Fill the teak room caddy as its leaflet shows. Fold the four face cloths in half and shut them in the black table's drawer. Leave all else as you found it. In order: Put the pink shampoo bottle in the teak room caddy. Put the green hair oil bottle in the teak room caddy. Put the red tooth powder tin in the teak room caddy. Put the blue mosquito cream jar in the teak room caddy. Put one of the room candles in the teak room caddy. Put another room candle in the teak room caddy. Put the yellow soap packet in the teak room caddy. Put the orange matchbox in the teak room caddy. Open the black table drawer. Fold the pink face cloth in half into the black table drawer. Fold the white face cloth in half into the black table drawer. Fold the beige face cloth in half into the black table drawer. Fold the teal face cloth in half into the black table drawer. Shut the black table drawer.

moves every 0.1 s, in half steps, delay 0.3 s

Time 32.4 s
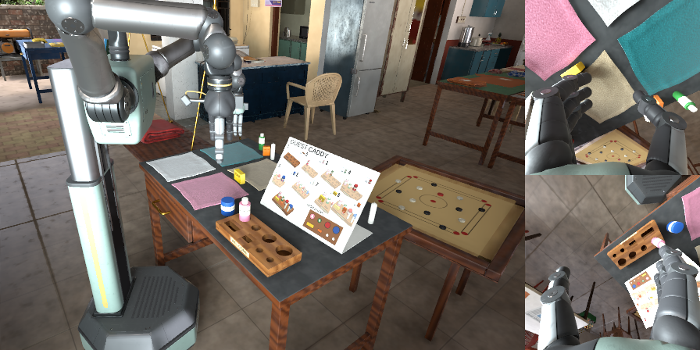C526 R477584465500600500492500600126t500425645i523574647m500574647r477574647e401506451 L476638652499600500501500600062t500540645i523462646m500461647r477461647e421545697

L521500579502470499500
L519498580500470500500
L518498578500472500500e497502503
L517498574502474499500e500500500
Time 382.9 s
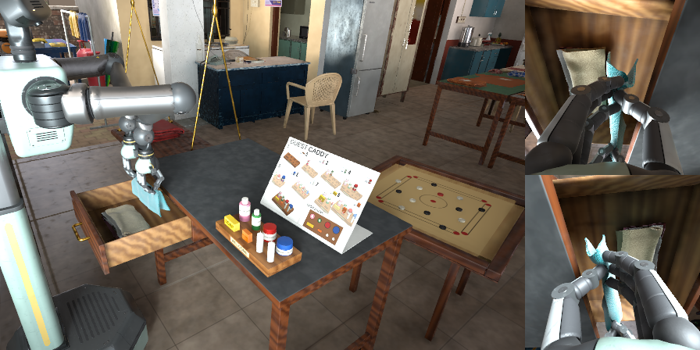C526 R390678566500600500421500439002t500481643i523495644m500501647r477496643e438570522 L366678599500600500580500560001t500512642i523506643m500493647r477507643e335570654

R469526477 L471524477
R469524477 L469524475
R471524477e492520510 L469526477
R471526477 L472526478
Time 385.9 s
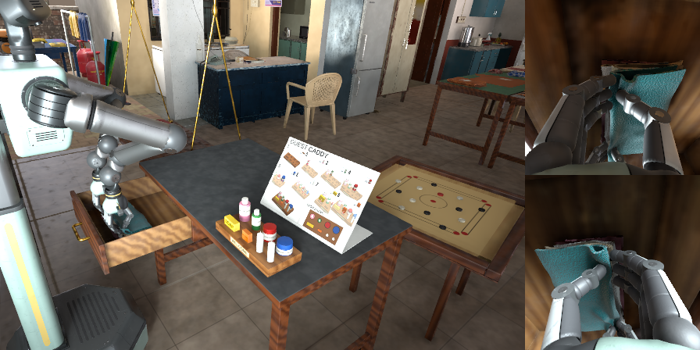C526 R362709545500600500421500439014t500480644i523510646m500511646r477511646e428605527 L337709577501600500579500561010t500517643i523492646m500489646r477490646e336605645

R497498497 L497498495
R497498497i500501500 L497498497
R495498497 L498498499
L498498499
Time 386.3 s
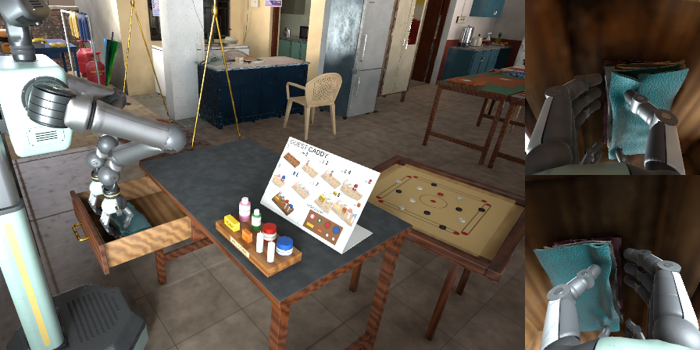C526 R362709544500600500421500439036t500472645i523526647m500526646r477525647e427605528 L337709576500600500580500560035t500527645i523475647m500474647r477474646e336605644

hold
hold
hold
R500480500498502501500 L499480498
R500462500 L500460500
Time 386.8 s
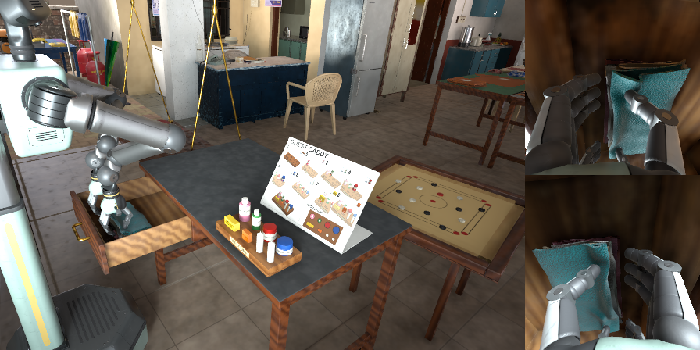C526 R361709544500600500421500439036t500472645i523526647m500526647r477525647e427605528 L336709576500600500580500561036t500528645i523474647m500474647r477474646e336605644

R501446502 L501446502
R503438503 L503438503
R514436513 L513436509
R525438518 L523438519
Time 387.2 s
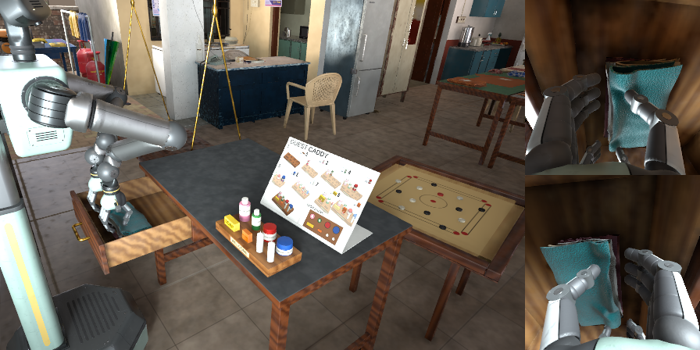C526 R361701544500600499420500439036t500472645i523526647m500526647r477525647e428601529 L336701576500600500580500561036t500528645i523474647m500474647r477474646e338601645

R531440523e522432498 L531440523500498500500
R532440527e518414506 L533442524e499432521
R532442527500502500500e516416498 L533444524e506416517
R531446525 L533446524e501420512
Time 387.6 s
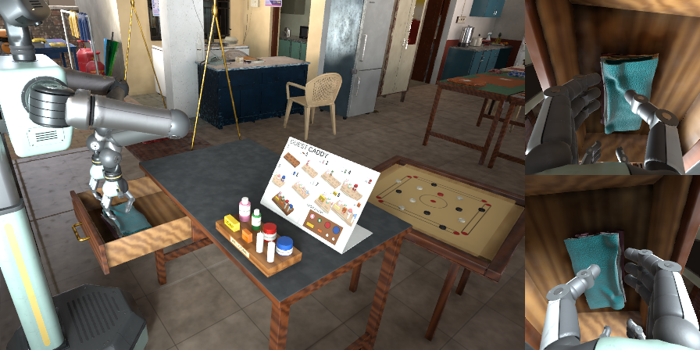C526 R366688547500600499421500439036t500472645i523526647m500526647r477525647e432589530 L341688580500600500579500561036t500528645i523474647m500474647r477474646e340590648

R531452525 L533450524e491434515
R530458521 L530458521
R523468519 L523468517
R516478512 L516478512
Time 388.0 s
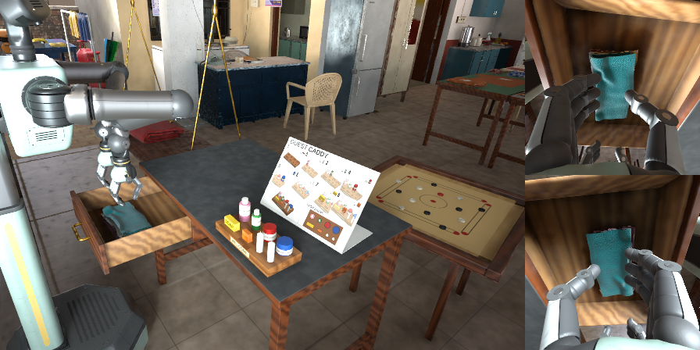C526 R373678553500600499420500440036t500472645i523526647m500526647r477525647e434576530 L348678585500600500579500561036t500528645i523474647m500474647r477474646e340577650

R508488506 L508488508
L502496501
hold
hold
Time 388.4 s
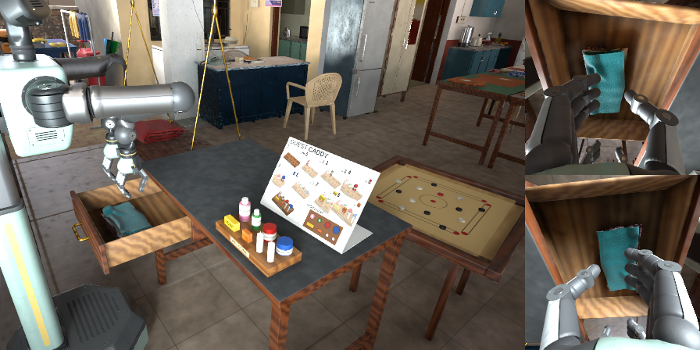C526 R378672556500600499420500440036t500472645i523526647m500526647r477525647e436569526 L353672589500600500579500561036t500528645i523474647m500474647r477474646e338569653

hold
hold
L498500499
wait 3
B497501500
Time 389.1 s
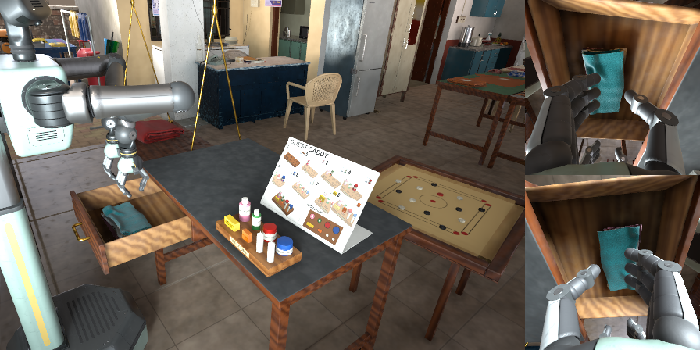C526 R378672556500600499420500440036t500472645i523526647m500526647r477525647e436569526 L353672589500600500579500561036t500528645i523474647m500474647r477474646e338569653

B490502500
R498498499 L496498499 B479505500
B467507500
B457510499
B450511499
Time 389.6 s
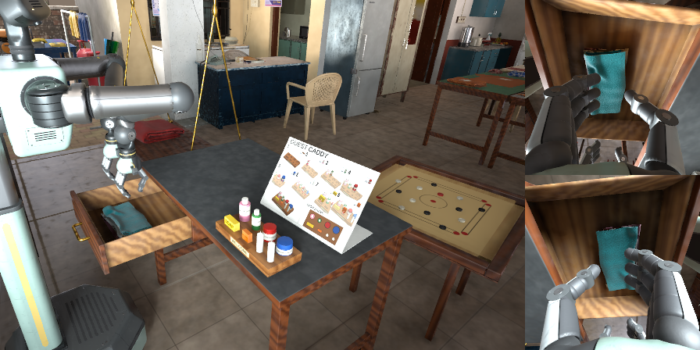C526 R376672556500600499420499440036t500472645i523526647m500526647r477525647e435569525 L351672588499600500579501561036t500528645i523474647m500474647r477474646e336569652

B443513499
B438514499
B437514499
B436514499
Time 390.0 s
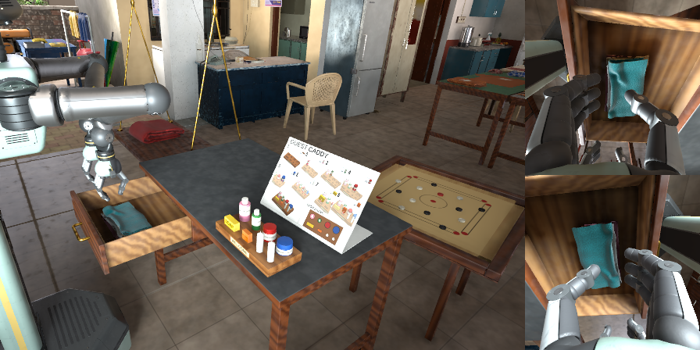C526 R357672546500600499420500440036t500472645i523526647m500526647r477525647e418569518 L332672579500600500579500561036t500528645i523474647m500474647r477474646e320569644

B438514500
B443513500
B448511499
B455510499
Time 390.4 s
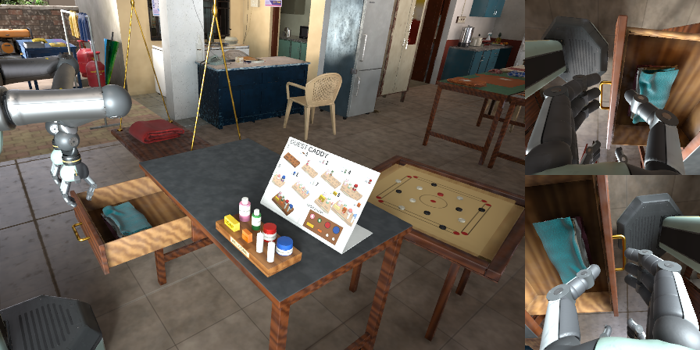C526 R331672534500600499420500440036t500472645i523526647m500526647r477525647e393569505 L306672567500600500579500561036t500528645i523474647m500474647r477474646e295569632

B463508500
B474506500
B486503500
hold
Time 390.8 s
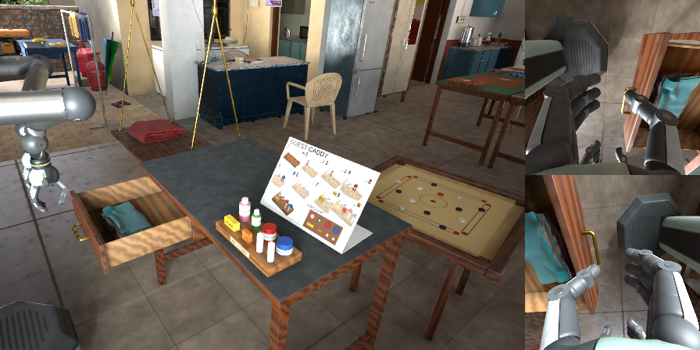C526 R311672525500600499420500440036t500472645i523526647m500526647r477525647e371569495 L286672558500600500579500561036t500528645i523474647m500474647r477474646e273569623

hold
hold
hold
hold
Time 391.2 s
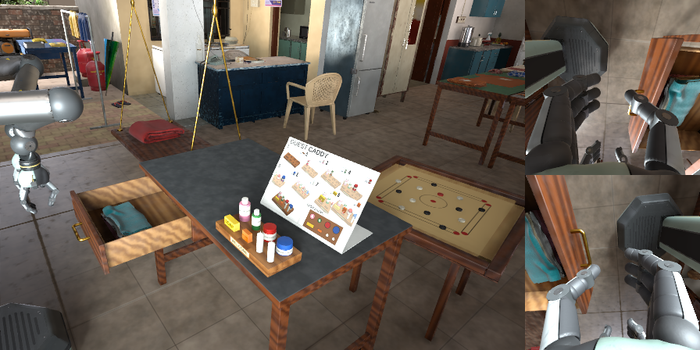C526 R306672523500600499420500440036t500472645i523526647m500526647r477525647e364569492 L282672556500600500579500561036t500528645i523474647m500474647r477474646e266569619

hold
hold
hold
R507510504505500495500t500501500i500498500m500499500r500498500
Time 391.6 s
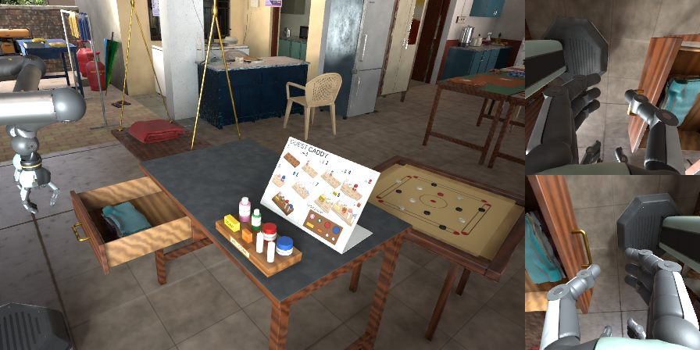C526 R306672523500600499420500440036t500472645i523526647m500526647r477525647e364569492 L281672555500600500579500561036t500528645i523474647m500474647r477474646e266569619

R513522509510500489500t500505500i500495500m500496500r500495500
R518532512512498484500i500494500m500495500r500494500
R520538513513498480500t500505500i500494500m500495500r500494500
R522542515515498479500t500505500i500494500m500495500r500494500
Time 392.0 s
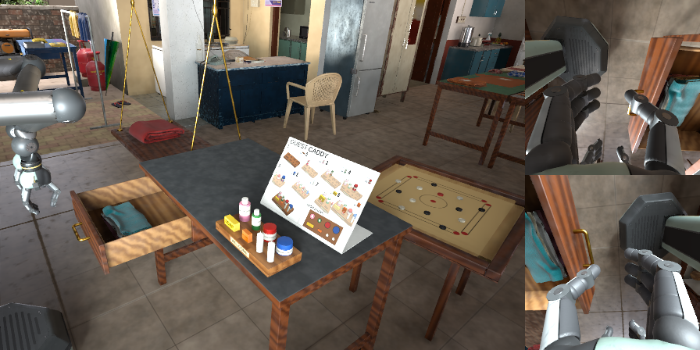C526 R308674524504600503420505440034t500473645i523524647m500525646r477524647e364571493 L281672555500600500579500561036t500528645i523474647m500474647r477474646e266569619

R522542515517498479500t500505500i500494500m500495500r500494500
R522542515517498479500t500505500i500494500m500495500r500494500
R522542515517500479500t500505500i500494500m500495500r500494500
R520544513515500479500t500505500i500494500m500495500r500494500
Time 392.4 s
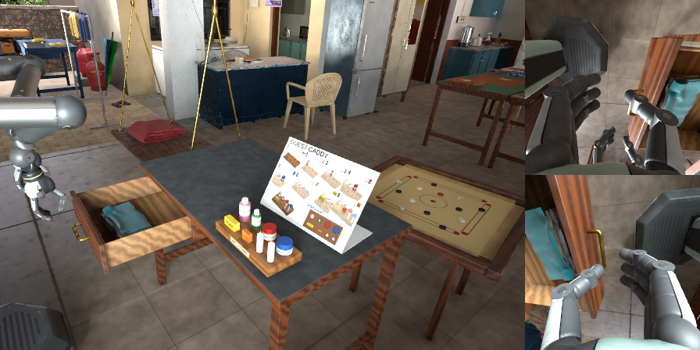C526 R313683528518597514423523441022t500479645i523517647m500519647r477516647e361578497 L281672555500600500579500561036t500528645i523474647m500474647r477474646e266569619

R520542513515500479500t500505500i500494500m500495500r500494500
R520542513517498479500t500505500i500494500m500495500r500494500
R520542511517498479500t500505500i500494499m500495500r500494499e469544523
R517538510513500480500t500505500m500495500
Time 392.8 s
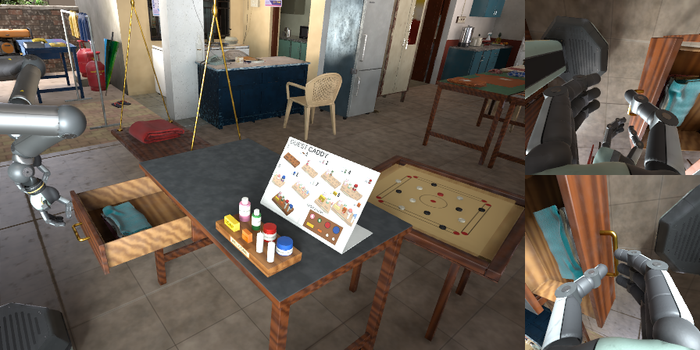C526 R318692531531592524427539444012t500484645i523511647m500514647r477510647e358585501 L281672555500600500579500561036t500528645i523474647m500474647r477474646e266569619

R513532509512500482500t500505500m500495500
R510526506511500487500t500505500i500499500m500495500r500499500
R507518502508500490500t500502499i500499500m500499499r500499500
R502508501t500507497i500496499m500496498r500496499
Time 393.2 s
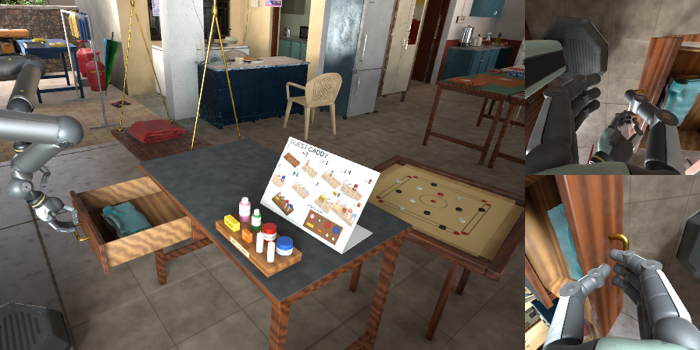C526 R322701534544583534434555449001t500489645i523505646m500508647r477504646e352594506 L281672555500600500579500561036t500528645i523474647m500474647r477474646e266569619

R500502500t500507497m500495498
Rt500502499i500499500m500497499r500499500
Rm500497499r500501500
hold
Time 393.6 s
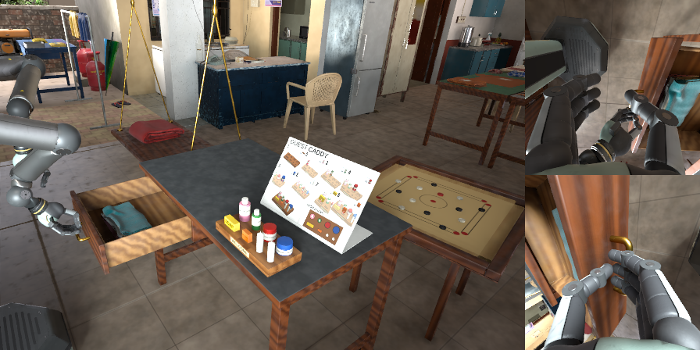C526 R324704535549579537437561452000t500493644i523502646m500507647r477502646e348601507 L281672555500600500579500561036t500528645i523474647m500474647r477474646e266569619

Rt500502499
R500498500
R505498503e510492491
R508498506e515492488
R510498506e515490488
R510498508e516488490
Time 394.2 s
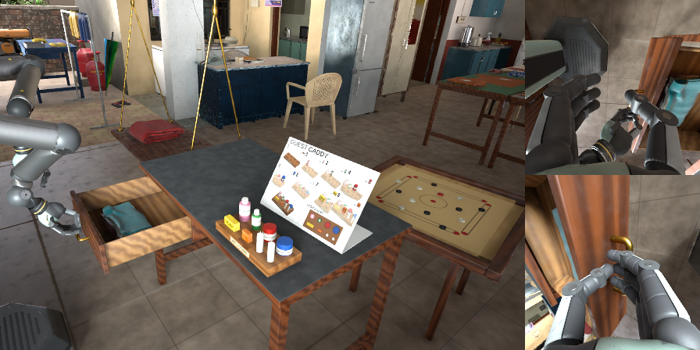C526 R324704535549579537437561452000t500492644i523502646m500507647r477502646e348601507 L281672555500600500579500561036t500528645i523474647m500474647r477474646e266569619

R513498509e516484490
R515498511e519484487
R521498515t500503499i500499500m500495499r500499500e519484485
R531498523t500499500i500501500m500496499r500501500e521476486
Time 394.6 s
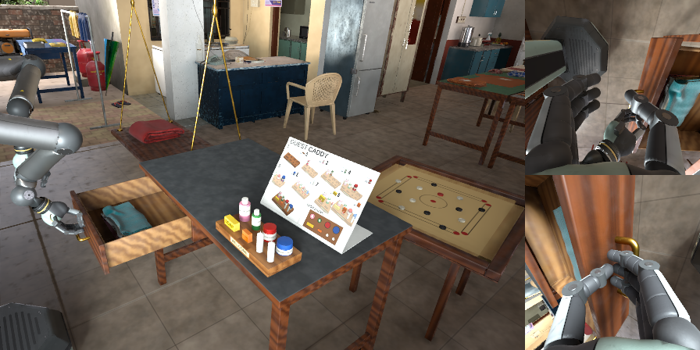C526 R327704537549579537437561452000t500493644i523502646m500507647r477502646e351599504 L281672555500600500579500561036t500528645i523474647m500474647r477474646e266569619

R539500529r500501500e523470486
R544500534e523470484
R549500537e523470484
R551500538e521472484
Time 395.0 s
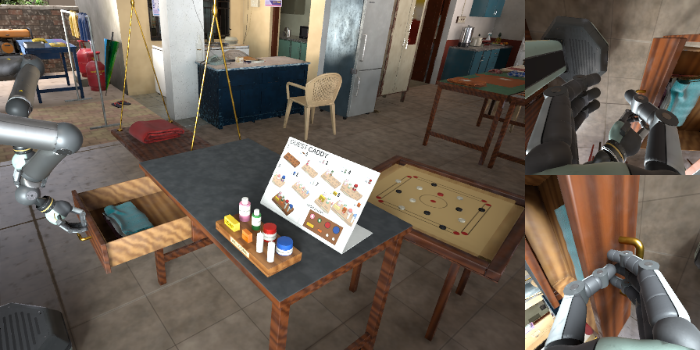C526 R330704539549579538438562452000t500496643i523502646m500509648r477502646e354598501 L281672555500600500579500561036t500528645i523474647m500474647r477474646e266569619

R552500540499500502500r500499500e518476483
R552498540i500499500e516482481
R552500540m500496498e514488482
R554500540e511494480
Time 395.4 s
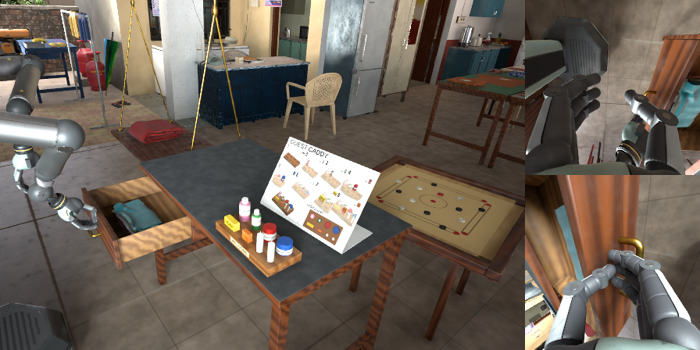C526 R338704546550578538438562452000t500496643i523503646m500509648r477503646e358594497 L281672555500600500579500561036t500528645i523474647m500474647r477474646e266569619

R552500540t500498501e511500479
R551500538e508504481
R551500538t500497501e506506484
R551500538e504510484
